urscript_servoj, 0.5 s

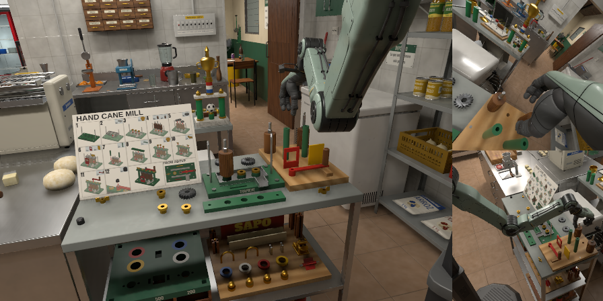R joints 45 32 85 8 -81 -12, 600 -446 192, 0 0 -100, 86 -52 0, 57, tips 20 18 149, 31 94 150, 8 94 150, -13 48 79. Torso joints 834. Camera -122 492 515, 71 -59 -39, -66 -75 -5
servoj([0.7787, 0.5587, 1.4855, 0.1439, -1.4159, -0.2122])
rq_move(129)
set_thumb([0.020, 0.018, 0.149])
set_index([0.031, 0.094, 0.150])
set_middle([0.008, 0.094, 0.150])
set_ring([-0.013, 0.048, 0.079])
set_torso([0.834])

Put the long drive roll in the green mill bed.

servoj([0.8789, 0.6979, 1.1335, 0.1967, -1.2138, -0.3313])
rq_move(128)
set_ring([-0.013, 0.049, 0.079])
